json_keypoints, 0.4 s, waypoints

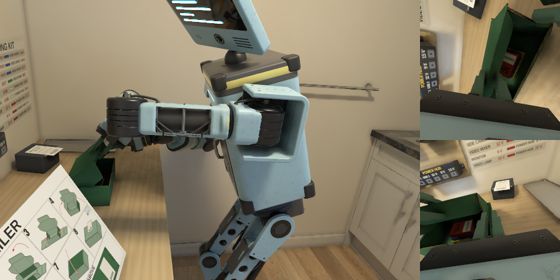R 492 -175 127, 96 8 -26, 8 -100 -1, 10. L 522 -48 151, 64 5 -77, -77 -7 -64, 23. Base. Camera 280 943 599, -15 -92 -36, -99 12 9
{"right": {"points": [376.9, -184.8, 159.0, 491.0, -159.8, 127.5, 493.5, -189.8, 127.3]}, "left": {"points": [446.0, -53.9, 243.2, 505.8, -49.3, 137.0, 538.7, -46.3, 164.4]}, "base": [0.0, 0.0, 0.000]}

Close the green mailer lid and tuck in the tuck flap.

{"right": {"points": [379.8, -214.8, 176.5, 494.0, -190.2, 145.2, 496.4, -220.2, 144.9]}, "left": {"points": [410.0, -56.8, 189.3, 492.8, -50.1, 100.1, 517.9, -47.4, 133.4]}, "base": [-0.1, -0.1, 0.000]}
